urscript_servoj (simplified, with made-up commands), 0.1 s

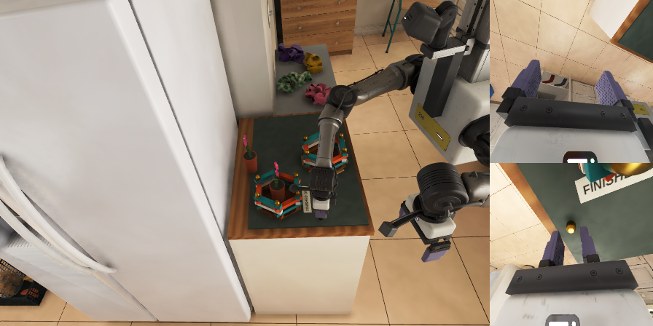R joints 94 -14 -109 55 -75 76 -92, 551 165 60, 0 0 -100, -37 -93 0, 30. L joints -12 122 23 96 122 -94 17, 429 475 347, 0 0 -100, 0 -100 0, 94. Torso joints 527. Base. Camera 778 807 1036, 1 -70 -71, -98 15 -15
right: servoj([1.6433, -0.2446, -1.8957, 0.9565, -1.3094, 1.3341, -1.6070])
right: rq_move(175)
left: servoj([-0.2158, 2.1217, 0.4036, 1.6833, 2.1225, -1.6424, 0.3053])
left: rq_move(0)
set_torso([0.527])
set_base([0.000, 0.000, 0.0000])

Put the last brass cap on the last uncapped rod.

right: servoj([1.6201, -0.2496, -1.9068, 0.9434, -1.3209, 1.3191, -1.6120])
